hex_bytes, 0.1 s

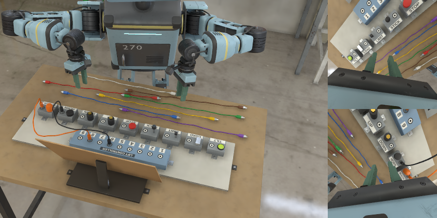R -318 1055 1200, 5 99 -16, -56 -10 -82, 32. L 114 1031 1112, -8 97 -22, -38 18 91, 32. Base. Camera 1234, 3 71 71, 100 -4 0

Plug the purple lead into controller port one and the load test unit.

8AA78080F7F26F579BB596BD78B8348127028B5B55800800800
